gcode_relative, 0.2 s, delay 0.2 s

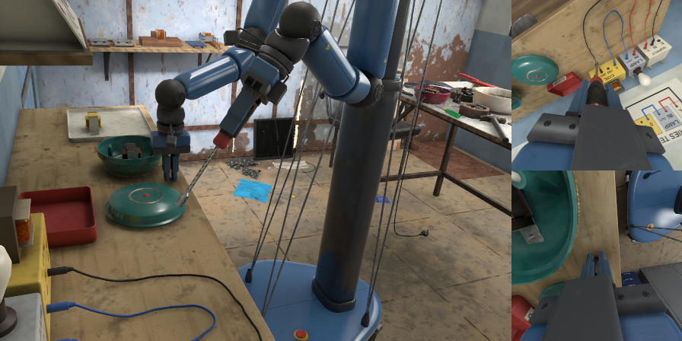R 480 6 815, 0 0 -100, -100 0 0, 9. L 450 375 1082, 59 16 -79, 42 78 47, 33. Base. Camera 710 1100 1350, -36 -84 -41, -93 36 8

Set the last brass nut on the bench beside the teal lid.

T1 G91 G1 X0.5 Y-0.1 Z-0.3 A0.0 B0.0 C0.0 S0.1
T2 G91 G1 X0.0 Y0.0 Z0.0 A0.0 B0.0 C0.0 S0.2
